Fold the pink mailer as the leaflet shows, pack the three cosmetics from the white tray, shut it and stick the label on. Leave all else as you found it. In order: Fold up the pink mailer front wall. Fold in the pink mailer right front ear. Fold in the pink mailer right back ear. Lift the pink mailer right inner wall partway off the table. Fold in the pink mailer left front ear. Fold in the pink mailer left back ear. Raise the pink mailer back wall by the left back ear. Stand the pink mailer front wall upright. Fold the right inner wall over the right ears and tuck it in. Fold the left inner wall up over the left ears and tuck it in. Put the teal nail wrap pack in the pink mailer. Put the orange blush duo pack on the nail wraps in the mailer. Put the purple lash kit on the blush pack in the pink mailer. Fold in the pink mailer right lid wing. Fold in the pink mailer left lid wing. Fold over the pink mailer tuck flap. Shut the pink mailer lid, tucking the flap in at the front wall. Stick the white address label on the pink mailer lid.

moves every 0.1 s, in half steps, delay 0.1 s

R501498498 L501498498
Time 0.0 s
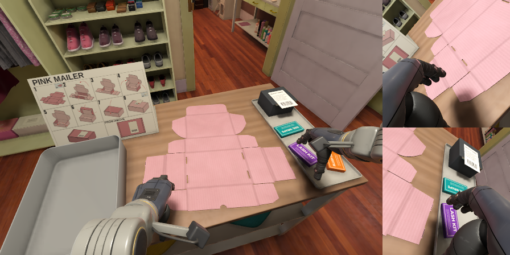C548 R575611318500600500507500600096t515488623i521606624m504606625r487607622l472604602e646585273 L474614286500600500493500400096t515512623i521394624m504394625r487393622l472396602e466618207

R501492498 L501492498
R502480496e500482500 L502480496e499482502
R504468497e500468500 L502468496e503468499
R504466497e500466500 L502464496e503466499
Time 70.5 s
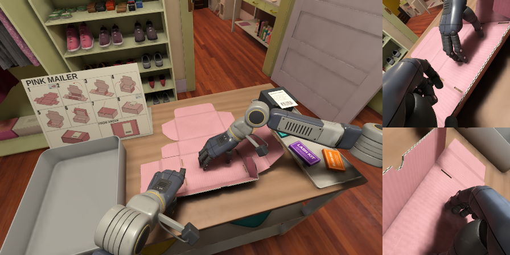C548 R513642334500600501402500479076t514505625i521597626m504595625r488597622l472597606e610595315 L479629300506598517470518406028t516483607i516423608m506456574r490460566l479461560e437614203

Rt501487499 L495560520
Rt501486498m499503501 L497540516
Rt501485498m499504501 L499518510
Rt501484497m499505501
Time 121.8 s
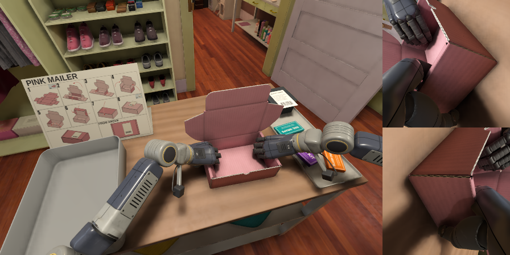C548 R560641346498579561402511483005t516549623i520570624m504569624r487568621l472569609e654595285 L501641335502592540401507489035t515470624i521419626m504421626r487425622l473430610e430606252

L494500500512500501500t500498500
L494500498512498501500t500498500m500502499
L494500498510498501500
L496500500506500500500t499498500m500501499
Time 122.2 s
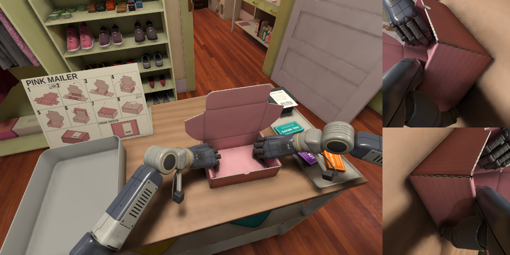C548 R560641346498579561402511483005t516549623i520570624m504569624r487568621l472569609e654595285 L501641335501587549401508489032t516467624i521418625m504421626r487425622l473430610e430609248

Lt499498500
Lt500498500i500501500
Lt500497500m500501500
Lm500501500
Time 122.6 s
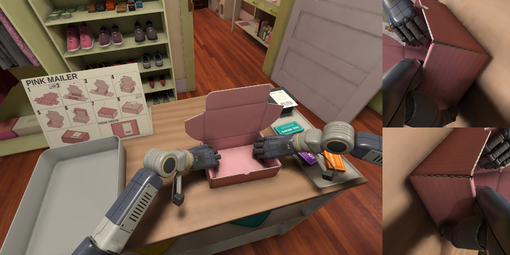C548 R560641346498579561402511483005t516549623i520570624m504569624r487568621l472569609e654595285 L501641335501586550401508490030t515465624i521418625m504421625r487425622l473430610e431609247

Lt500498500m500501500
Lt500497500m500501500
hold
hold
L496498500498498500500t500497500
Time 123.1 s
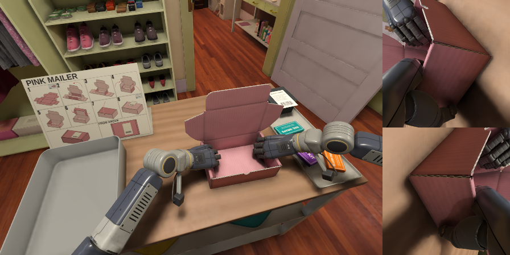C548 R560641346498579561402511483005t516549623i520570624m504569624r487568621l472569609e654595285 L501641335501586550401508490027t515461624i521418625m504421625r487425622l473430610e431609247

L494498500496498500500
L494496502496500498500t500497500
L492496502496500498500t500495497i500504500m500503499r500501499l500493500
L492498500496498500500t503477489i499515499m500508498r501503499
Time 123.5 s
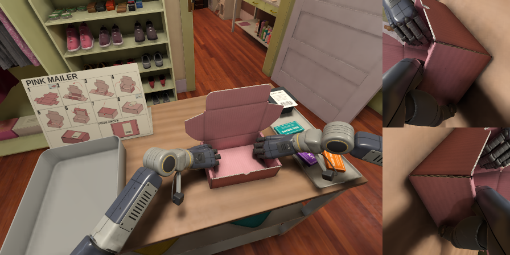C548 R560641346498579561402510483005t516549623i520570624m504569624r487568621l472569609e654595285 L500640335502587549401508490026t515460625i521417625m504420626r487424622l473429610e430608248

L494498500t505463477i499525496m500514496r501507498l500496500
Lt506461474i499529494m501516496r501509498l500501500
Ll500501500
Lm500513497r500508499
